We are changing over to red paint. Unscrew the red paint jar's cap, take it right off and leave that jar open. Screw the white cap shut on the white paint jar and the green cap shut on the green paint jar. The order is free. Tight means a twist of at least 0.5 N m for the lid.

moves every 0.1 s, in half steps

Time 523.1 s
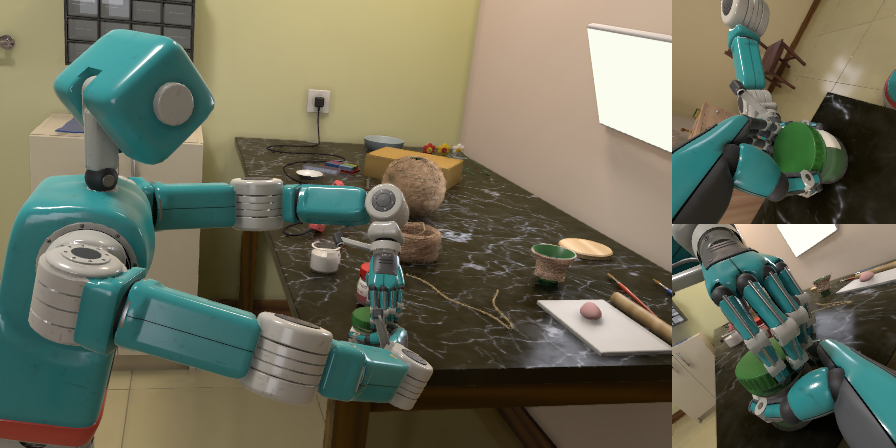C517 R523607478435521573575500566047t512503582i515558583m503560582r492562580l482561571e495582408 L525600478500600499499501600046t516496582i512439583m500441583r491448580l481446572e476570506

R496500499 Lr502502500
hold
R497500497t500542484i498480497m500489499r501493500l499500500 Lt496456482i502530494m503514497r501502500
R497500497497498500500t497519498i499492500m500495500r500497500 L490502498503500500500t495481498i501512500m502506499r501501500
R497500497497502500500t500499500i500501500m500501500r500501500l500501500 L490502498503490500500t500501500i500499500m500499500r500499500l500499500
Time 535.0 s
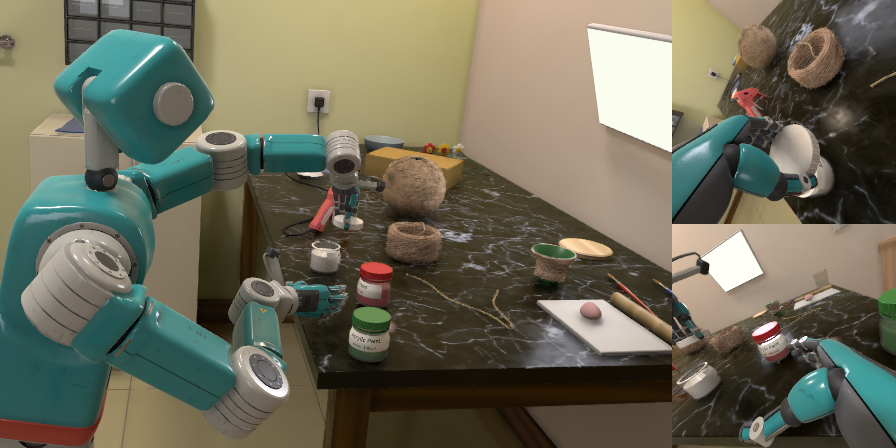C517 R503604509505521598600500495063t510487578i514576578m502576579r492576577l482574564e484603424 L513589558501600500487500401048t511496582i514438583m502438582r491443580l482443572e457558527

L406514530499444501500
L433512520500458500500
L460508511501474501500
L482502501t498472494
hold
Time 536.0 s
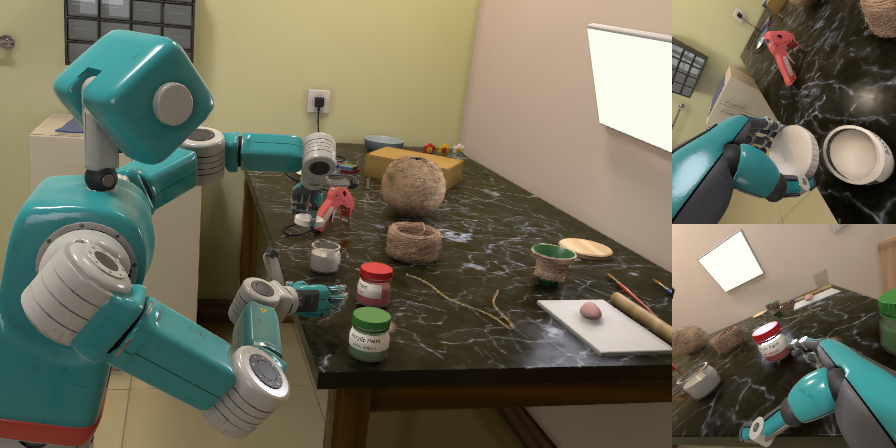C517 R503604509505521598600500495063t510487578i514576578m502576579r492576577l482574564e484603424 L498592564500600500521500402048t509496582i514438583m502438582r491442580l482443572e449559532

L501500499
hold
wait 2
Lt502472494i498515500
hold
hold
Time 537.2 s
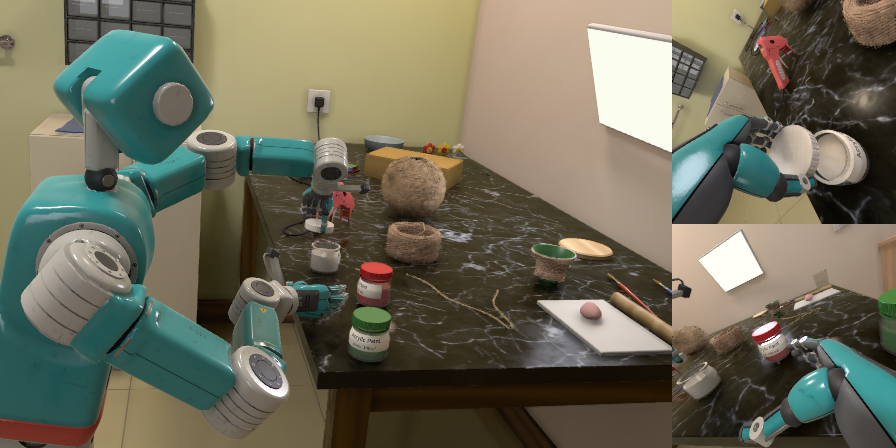C517 R503604509505521598600500495063t510487578i514576578m502576579r492576577l482574564e484603424 L504594562500600500521500402048t510496582i514438583m502438582r491443580l482443572e455560529

L520512486
L509510492
L500506494
hold
hold
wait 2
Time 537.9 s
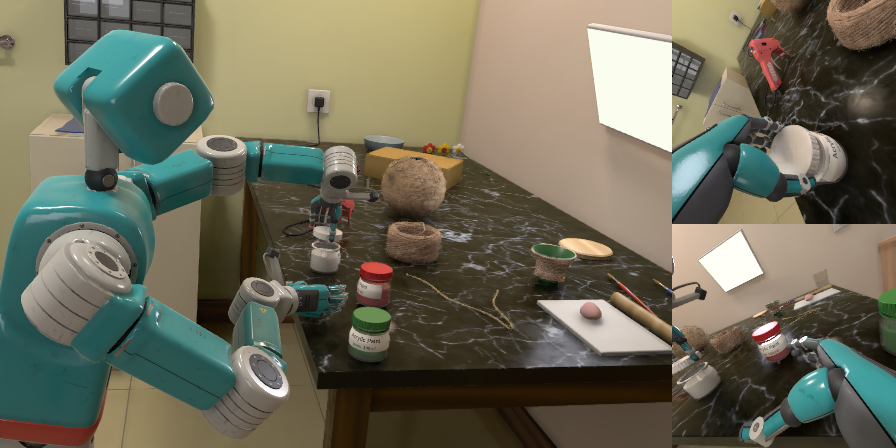C517 R503604509505521598600500495063t510487578i514576578m502576579r492576577l482574564e484603424 L507596560500600500521500402048t510496582i514438583m502438582r491443580l482443572e458561527

hold
L494498497
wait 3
L496500496
L496502496
L496504496
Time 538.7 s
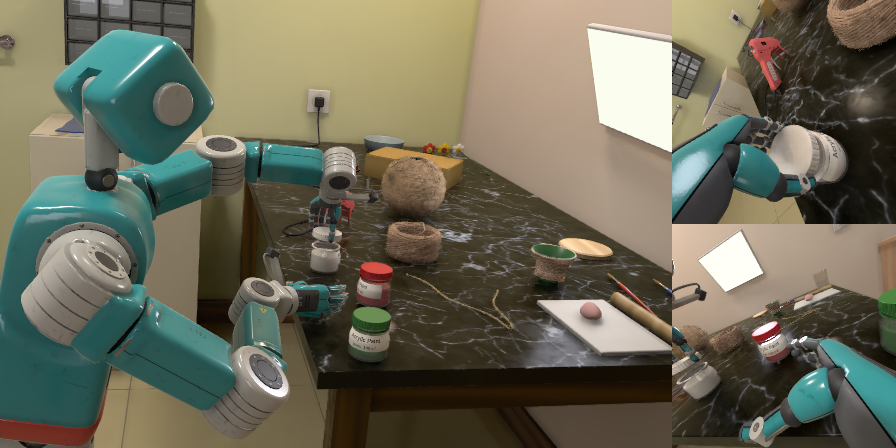C517 R503604509505521598600500495063t510487578i514576578m502576579r492576577l482574564e484603424 L507597560500600500521500402048t510496582i514438583m502438582r491443580l482443572e458561527

L497506497
L497508497
L496510496
L496506496
L496504496
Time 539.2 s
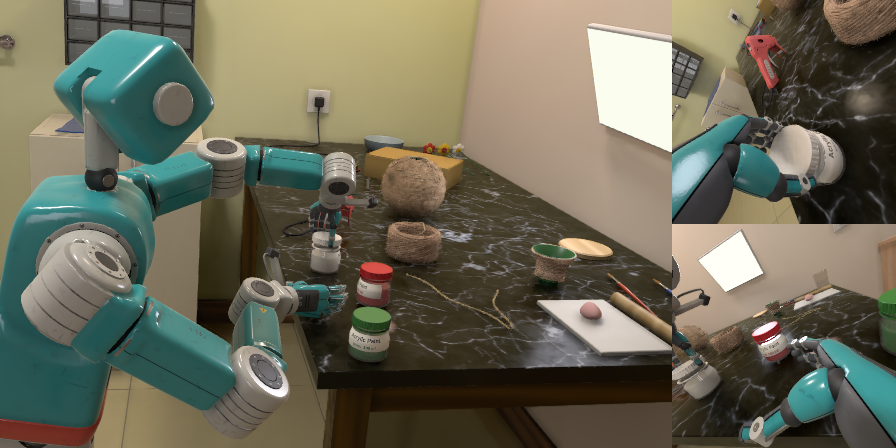C517 R503604509505521598600500495063t510487578i514576578m502576579r492576577l482574564e484603424 L507599560500600500521500402048t510496582i514438583m502438582r491443580l482443572e458562528

hold
R500498497
hold
hold
L496502496500516500500
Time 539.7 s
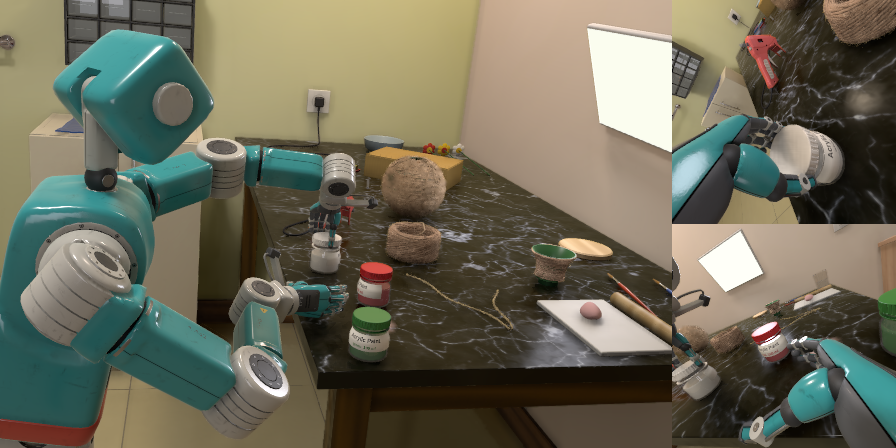C517 R504604509505521598600500495063t510487578i514576578m502576579r492576577l482574564e484603424 L507600560500600500519500402048t510496582i514438583m502438582r491443580l482443572e458562528

R497498497501500499500 L496504496500536500500
L494504497499562499500
L494506497499582499500e446504530
L494504497500588500500m502510500
L494500494500580500500
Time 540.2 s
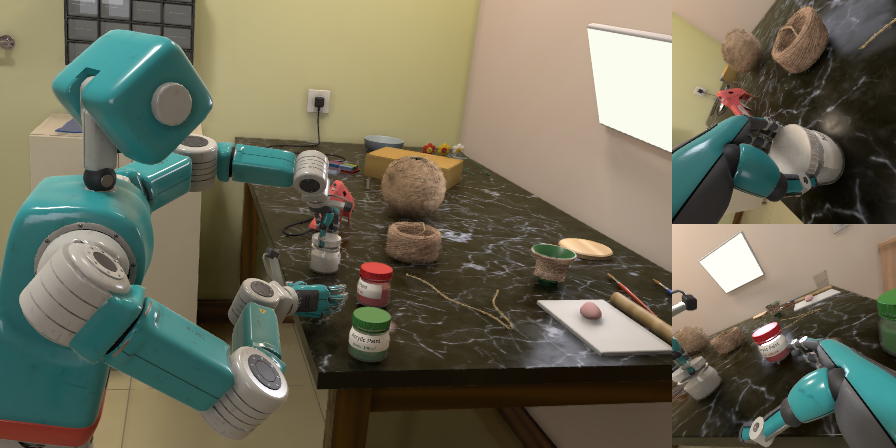C517 R503604509505520598600500495063t510487578i514576578m502576579r492576577l482574564e484603424 L506600560500600500457500410048t511496582i514438583m503438582r491443580l482443572e446563535

L494490491500550500500
L496482484500512500500
L496480467500470500500
L496484450500436500500e541478482
L497492442500416500500t499472494i498516500r502505500
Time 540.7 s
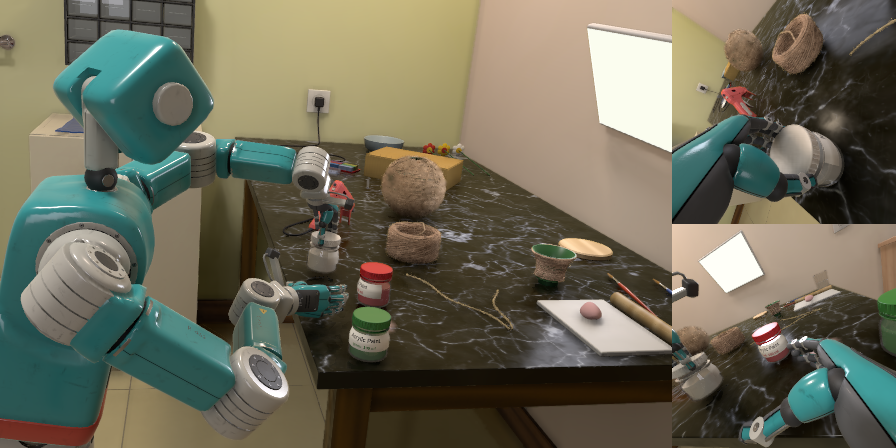C517 R503604509505520598600500495063t510487578i514576578m502576579r492576577l482574564e484603424 L506597554500600500466500406048t511496582i514438583m503438583r491443580l482443572e445561535

L495494441500408500500
L494496439500406500500
L495498438500406500500
L495498438500404500500e569492444
L495498438500404500500e564486437
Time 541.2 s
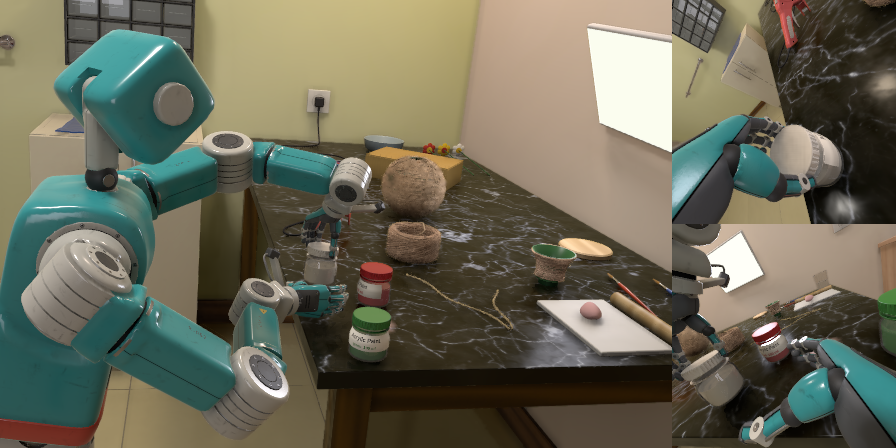C517 R503604509505520598600500495063t510487578i514576578m502576579r492576577l482574564e484603424 L505597536500600500558500418048t510496582i513438583m503438583r492442580l482443572e461558524

L495496438500406500500e556494437
R497500500 L494498439500410500500e547496437
R498506507 L494504448500424500500e535500447
R498514516 L495508460501442499500e527510462
R500516528 L493512476500466500500e514516480
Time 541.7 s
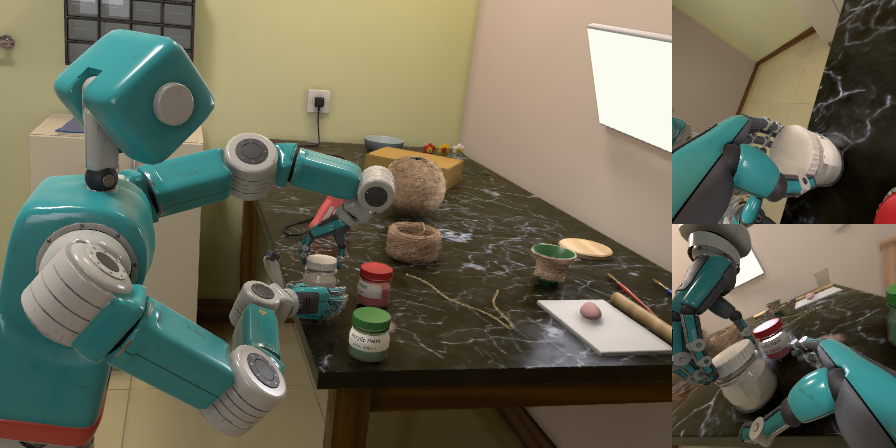C517 R504606512505520598600500495063t510487578i514576578m502576579r492576577l482574564e483604426 L505598524500600500596500473048t510496582i513438583m503438583r492442580l482443572e472557511

R502512540 L493510490499484499500e511514492
R501504544 L494506497
R499500542 L494500497
R500498534
R500498523
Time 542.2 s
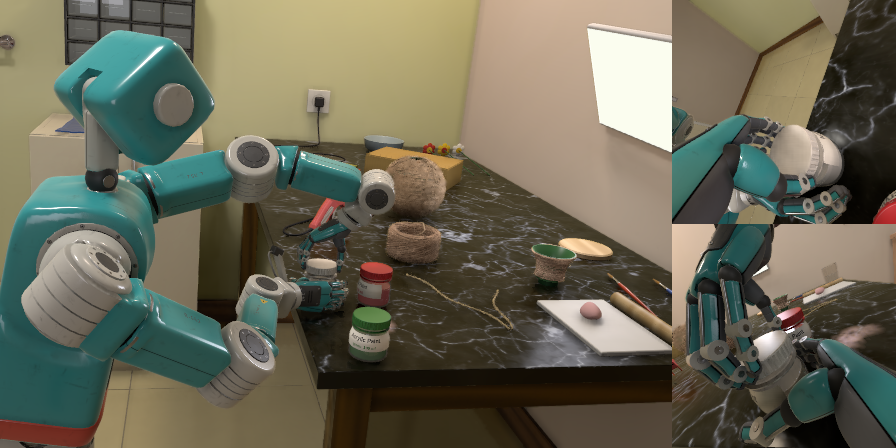C517 R504607523505520598600500495063t510487578i514576578m502576579r492576577l482574564e478602437 L505599523500600500597499477048t510496582i513438583m503438583r492442580l482443572e472558510

R498498510
hold
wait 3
Lt501472494i499516500m500511500r501505499
L492500497
hold
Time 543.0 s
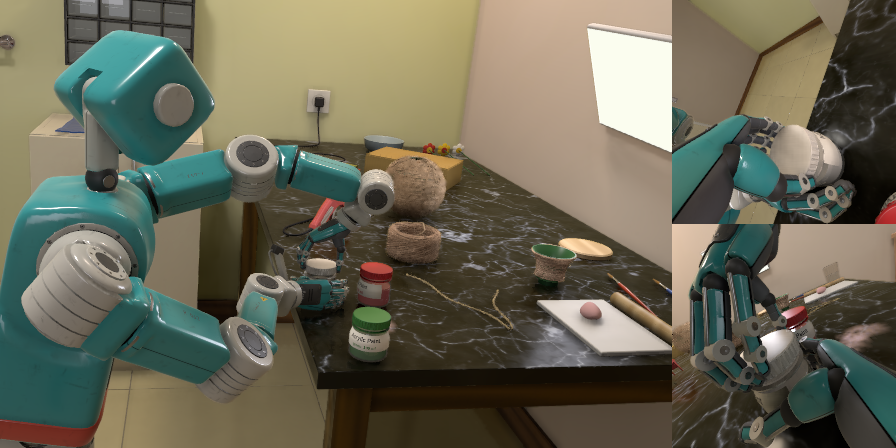C517 R504607524505520598600500495063t510487578i514576578m502576579r492576577l482574564e478601439 L505599523500600500597499477048t510496582i514438583m503438583r492442580l482443572e472557511

hold
hold
Rt500504503i500495503m500496503r499493503l500495504 Lt504461486i499523498m501515498r501507499
Lt505455480i499527496m501517497r501508499
Rt500506503i500495503m500495503r500493502 Lt505454478i499529495m501519497l500502500
Rt500507502i500495502m500494501r500495501l500495503 Li499529495r501508499
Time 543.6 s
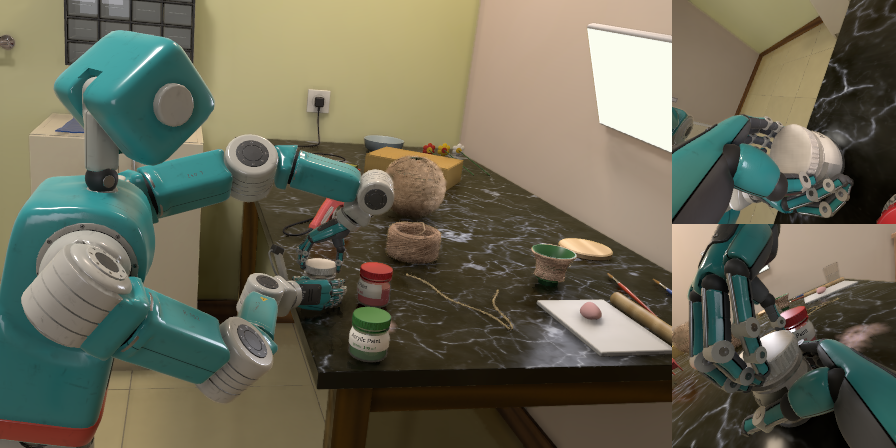C517 R504607524505520598600500495063t510491581i514571581m502571582r492569580l482569567e478601439 L505599523500600500597500477047t512495582i514439583m503438583r492443580l482444572e472557511

Ri500495502m500494501r500495500
Ri500495501m500495500r500495500l500496502
Ri500494500m500495500r500495500l500496502
Rt500506500i499500500m500495500r500495500
Rm500495500r501500500l500498501
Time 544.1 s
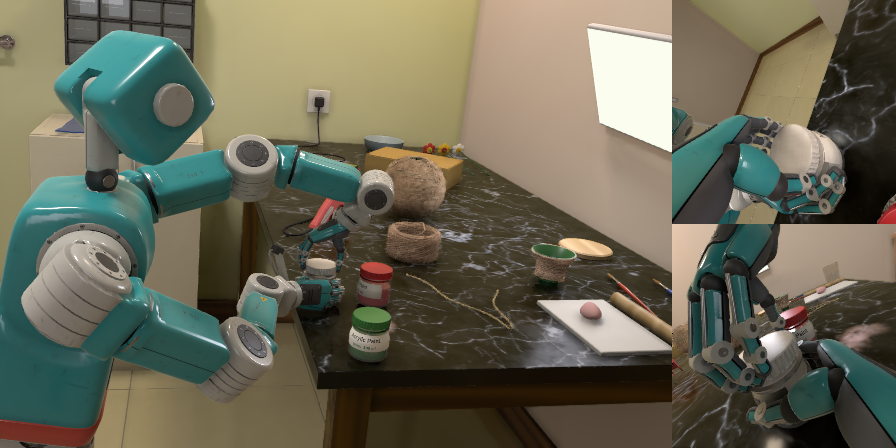C517 R504607524505520598600500495056t510499582i514566583m503563583r492564580l482564570e478601439 L505599523500600500597500477047t512495582i514439583m503438583r492443580l482445572e472557511

Ri500503500m500495500r500501500l500496502
Rt500507501i500495501m500498500r500498500l500499500
Rt501527498i500484502m500493500r500496501l500499501
Rt504543488i499475500m500487499r500494501l500498501 Lt502454478m501519497r501508499
Rt504547483i499476499m500484498r500492501l500497501
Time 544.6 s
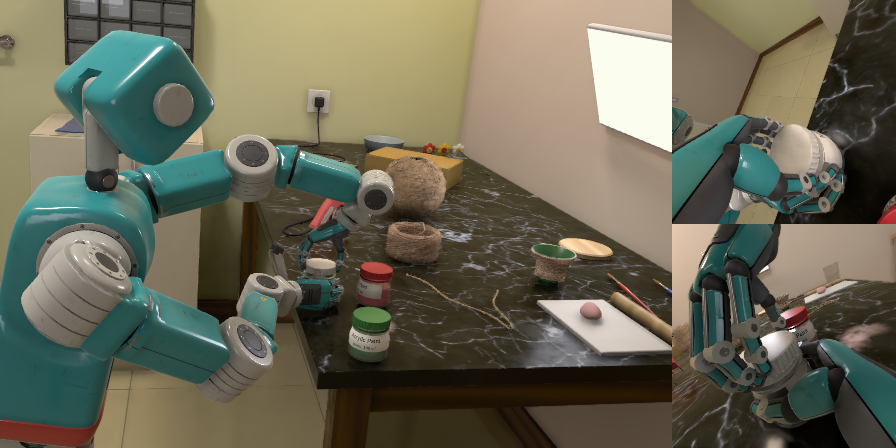C517 R504607524505520598600500495049t511503583i514561584m502562583r492564580l481563571e478601439 L505599523500600500597500477047t511496582i514439583m503438583r491443580l482445572e472557511

Rt504546481i499477498m500483497l501494502 L496500496500510500500
R500498497500498500500m501483497l501497501 L496500496500530500500
R500498497500496500500r501492500l501493502 L496498496500554500500
R500498497500494500500t503545482 L496498496500578500500
R499498496500494500500 L494498494501594499500
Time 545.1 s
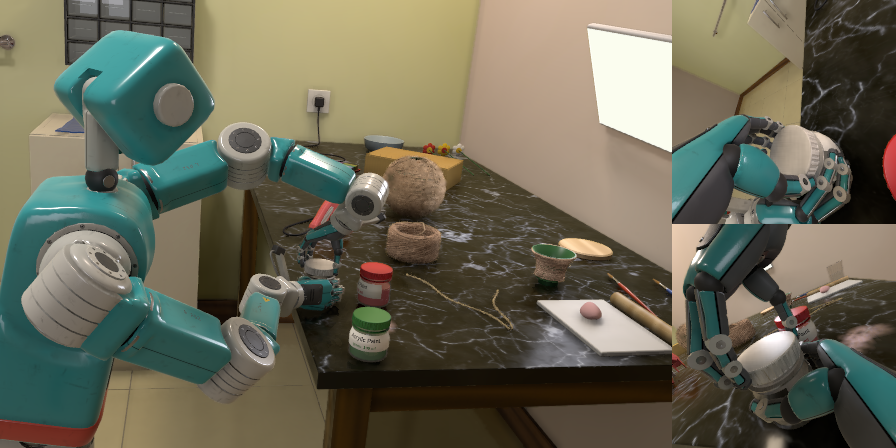C517 R504607524502521598600499498047t511503582i513559583m503561582r492563580l481561571e478601438 L505600523500600500576500435047t510496582i514439583m503439583r491443580l482445572e469553513

R499498496500494500500 L494500494499598499500
R500496497500492500500i500481499m500485498r501492500l501496501 L494500494499600499500
R500496497500492500500 L494500494500600500500e460500542
R500498497501494501500 L494500494500600500500e456516549
R499498499501492501500t502546482m501485498 L494500494500598500500e451526550
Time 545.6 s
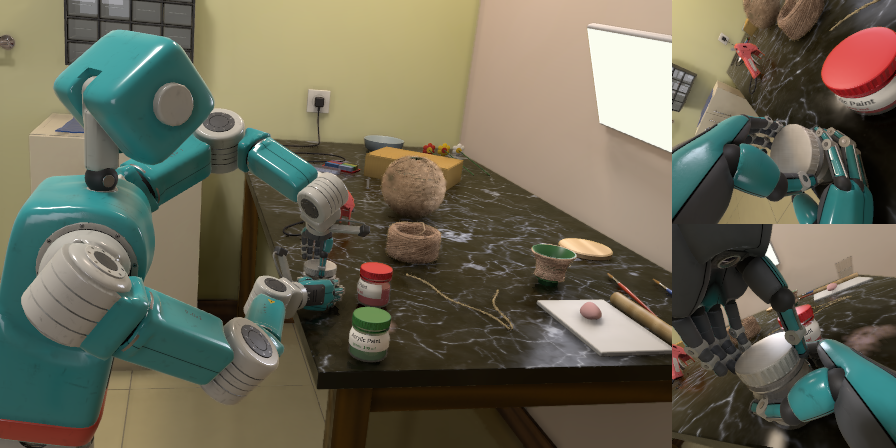C517 R504607524496521598600499504048t511503582i514559583m502561582r492563580l481561571e479600437 L504600522500600500494500400047t511495582i515439583m503439583r491444580l482445572e458550524

R499498499500492500500 L494500494500598500500e447532549
R500496497500492500500 L494500497500600500500e441528543
R500496497500494500500 L494500497500600500500
R500498497500494500500 L494500497500598500500
R499498499500492500500 L493500498499598501500
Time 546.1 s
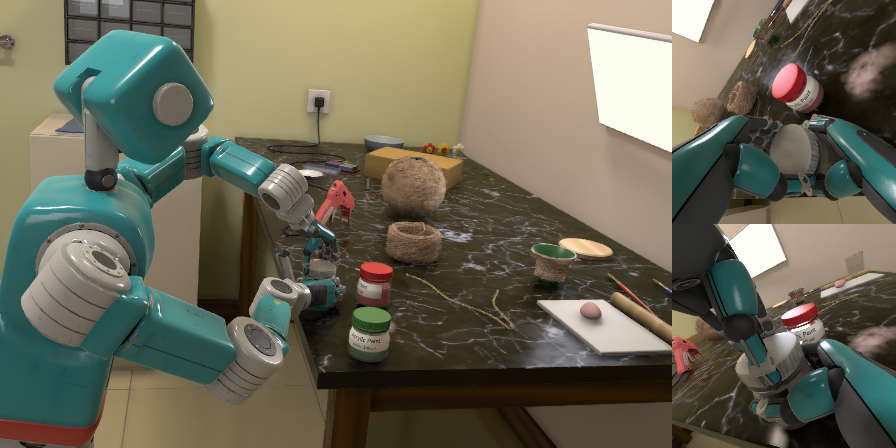C517 R504607524490521597599499510048t511503582i514559583m502561582r492563580l481561571e481600436 L504600522500600500423500437047t511495582i514438583m503438583r491443580l482445572e442558535

R500498500500492500500t501546482l502496501 L492500500499600501500i498530495r502509499
R501498499500492500500 L493500498500600500500
R501498496500494500500 L494500500500600500500
R501498496500494500500 L496500501499598501500t504456479m501521497
R503498497500492500500 L494500503499598501500
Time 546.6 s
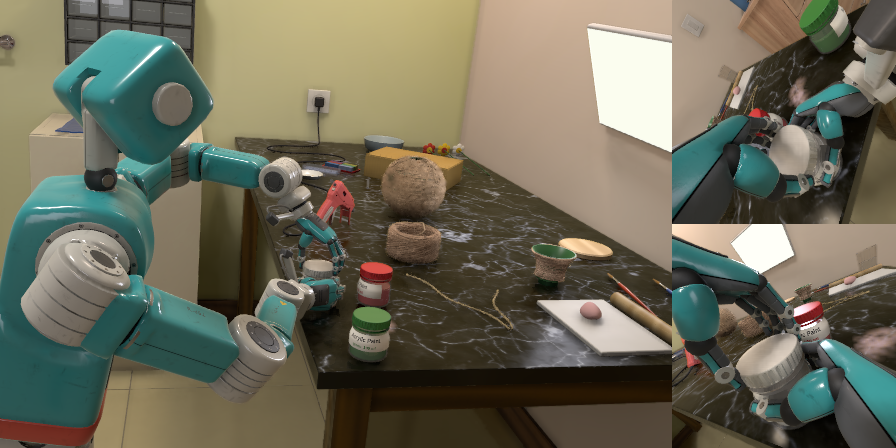C517 R504607524482521596598499518048t511502582i514559583m502561582r492563580l482561571e482598435 L503600522499600500405499532047t509494582i513438583m502437583r491442580l482445572e434563538

R503498497500492500500 L496500501500600500500
R501498496500494500500 L496500501500600500500
R501498496500494500500t500547482m501485498 L496500501499600501500
R501498496500492500500 L497500500499600501500
R501498496500492500500 L497500500499590501500
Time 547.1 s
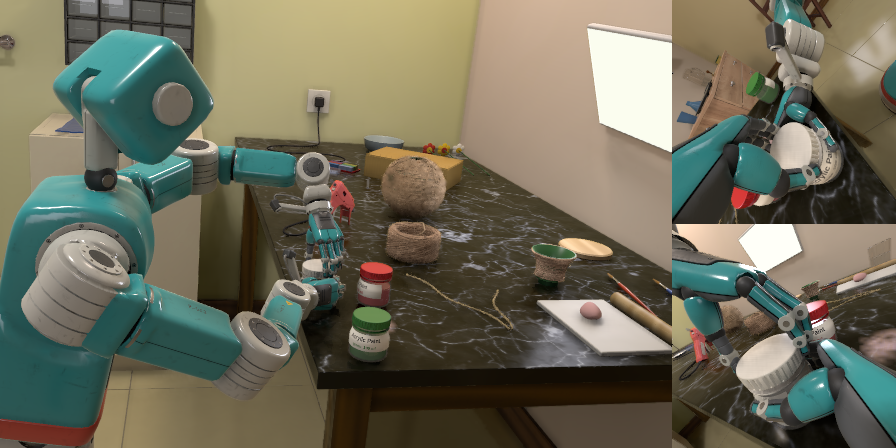C517 R503607524477521595597499524047t510502582i514559583m503560582r492562580l483561571e483597435 L503600524500600501467500594044t521492581i509437582m499439583r489446579l482445572e446564535

L494500497499570501500t493457479i504532495m504520496r504509499e561498468
L493500496499546501500t488458479i505534495m506520496r505505500
R503500494499496501500 L492500497499524501500t486459479i505534494r505501500
hold
hold
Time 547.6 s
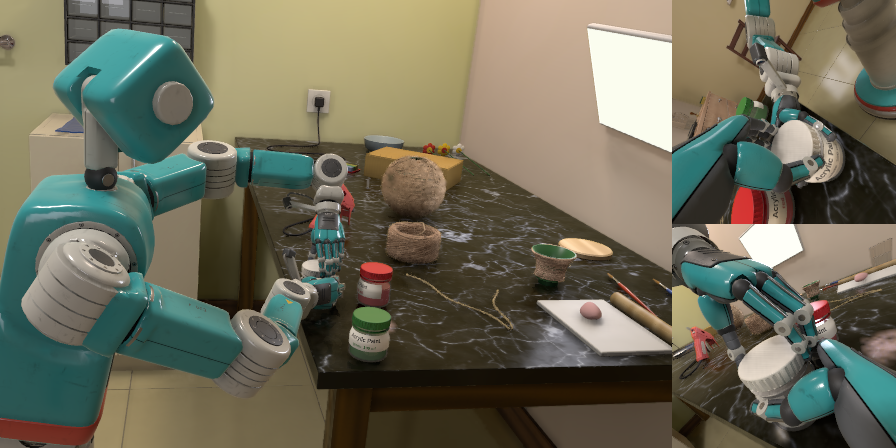C517 R503607525477521595597499524047t510502582i514558583m503560582r492561580l483562571e483597435 L504600524501600499491501600042t527490581i507437582m498440583r489448580l481445572e454564531

R504500493501494501500
hold
Lt485459479r505500500
Rt498526496i499491500m500493500r500496500l500498501 L489500497501498501500t491472492i505518501m504511499r502500500
R504500493500496500500t499500500i500499500m500499500r500500501l499500500 L489500497501486501500t500500499i500500501m500501500r500501500
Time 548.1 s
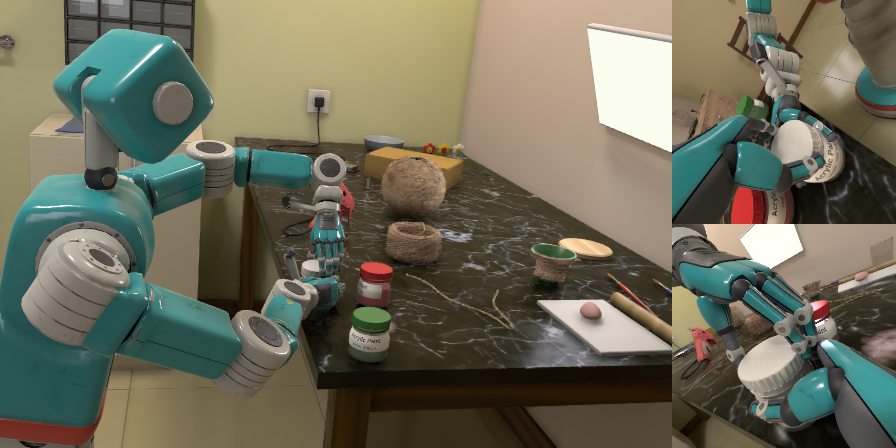C517 R503607525476521595597499524048t510501582i514558583m503560582r492561580l483562571e483597435 L504600524501600500487500599042t527490581i508436582m498440583r489447580l481445572e453564531

R504500493500498500500t500498500i500502500m500502500r500502500l501500500 L489500497500474503500t500502500i500498500m500498500r500498500l500498500
Rt500497500i500505501m500505500r500505500l500503499 L490500496500470503500t501504500i499497500m500496500r500496500l500496500
Rt500492499i500511499m500511500r500511499l500509496 L493500496500476503500t498513500i501496499m501492500r501485500l500492498
Rt499486495i500516494m500514497r500513497l499512493 L494500497499488501500t491517500i503497500m502491500r502483500l500491497
Rt498488495i500510496 L497500497500496500500t488513500i506498500m504494500r502483499l501492496
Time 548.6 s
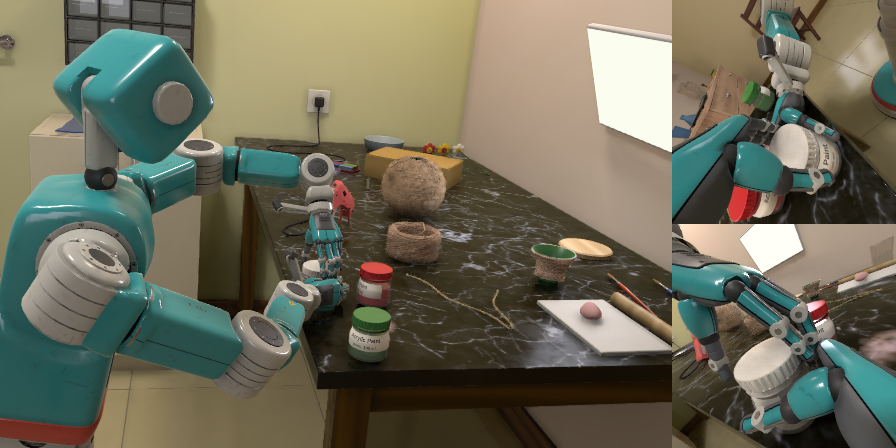C517 R504607524476521595597499525063t511490581i514569582m503570582r492571580l483569567e483597435 L503600523500600499469501595061t524502581i508430581m498431583r489434580l481438571e448564534

R497498497500500500500t499495497i499506497 Lt488506500i505500501m504499500r503494500
Rt499501500 Lt492501500m503501500r502500500l500496498
Rt500503501 Lt495500500r502503500
Lt497500500r501502500
hold
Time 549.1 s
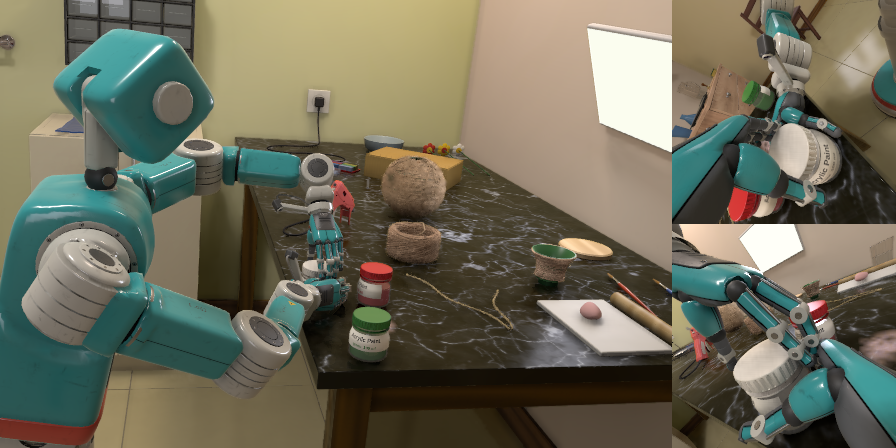C517 R504607524476521595597499525063t510487578i514574579m503576579r492576577l482575563e483597435 L503601523500600500469500595063t511508581i513430582m502430583r492430580l481432568e448564534

R494496497 L499498499
hold
hold
hold
R500498486i501501499 L499492496r499500500
R502496473 L499484496500498500500
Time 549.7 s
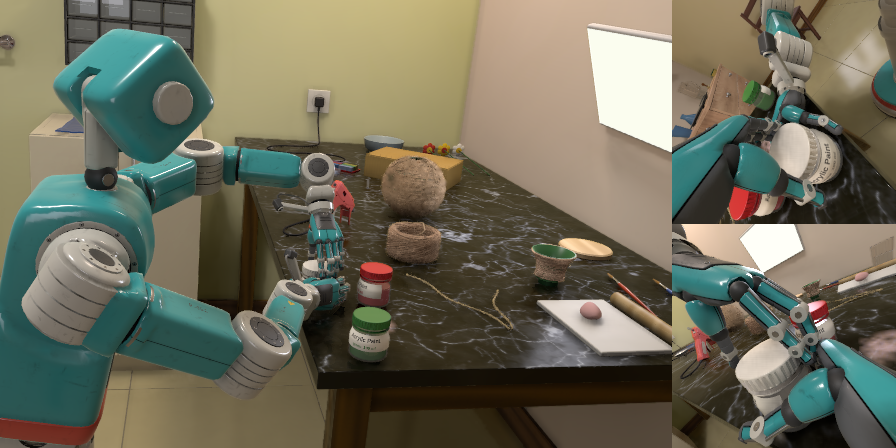C517 R504607523476521595597499525063t510487578i514575579m503576579r492576577l482575563e484597434 L503600524500600500469500595063t511508581i513430582m502430583r492430580l481432568e448564534

R506492458e523496464 L504472499500490500500
R508490445500504500500e522500451 L514462500500478500500
R501490435500518500500e505524445 L534462503501454501500
R490492429500530500500e485546447 L554468509501432501500
R481492426500542500500 L568482512500422500500
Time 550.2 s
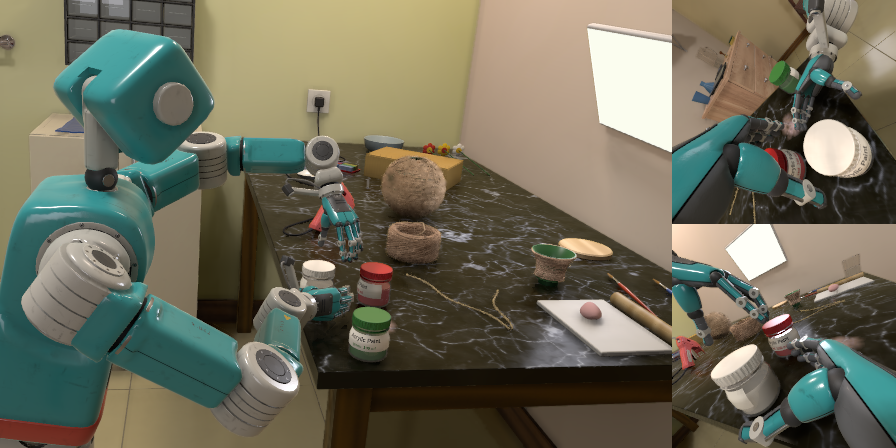C517 R505606511484521597599500516063t510487578i514576578m503576579r492576577l482575563e486602420 L509593525499600500446500584063t510508581i513430582m502430583r492430580l481432568e450560532

R476492423501552499500 L571492512500422497500
R473492423501556499500 L559498509501436499500e536488474
R473492426501554501500 L538498505500456500500
R478494440501542501500e475524497 L518498502500478500500
R484496460501530499500e486512500
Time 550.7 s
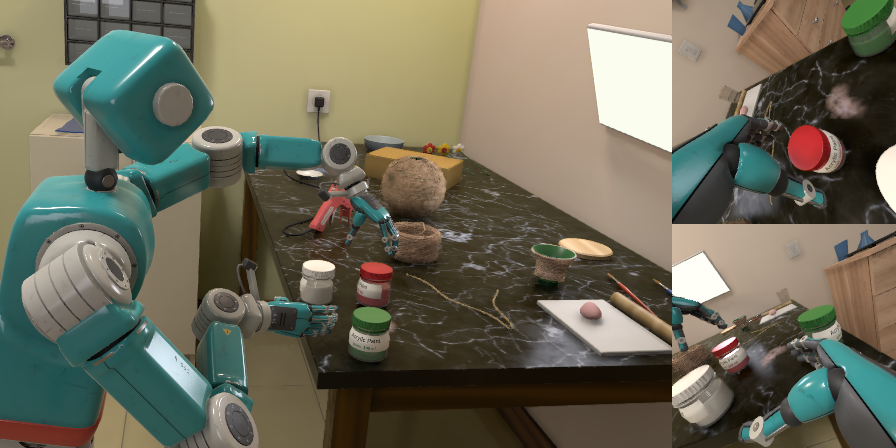C517 R500604490532521592594500467063t510487578i514576578m503576579r492576577l482575563e476613414 L525591528500600500409500542063t510508581i513430582m502430583r491430580l481432568e457558527

R492496480501516499500 L497500497501500499500
hold
hold
hold
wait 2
R499500501
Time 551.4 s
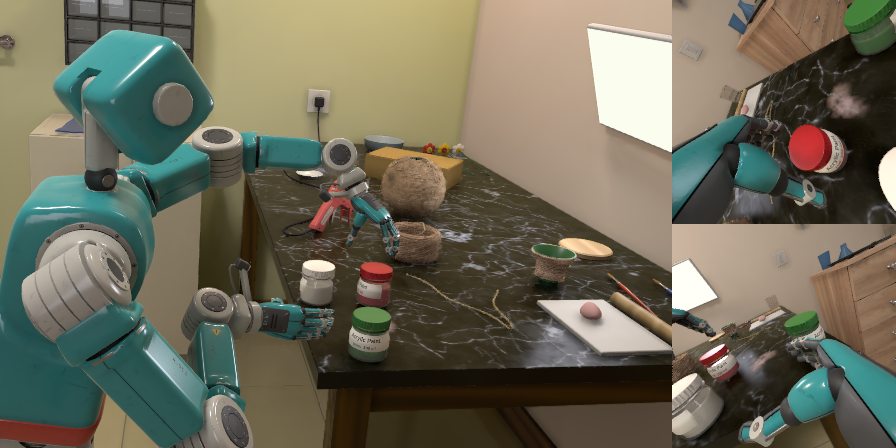C517 R499604487539520590592500461063t510487578i514576578m503576579r492576577l482575563e475614415 L525591528500600500409500542063t510508581i513430582m502430583r491430580l481432568e457558527

hold
hold
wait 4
L503504494
L509512492
L513522487
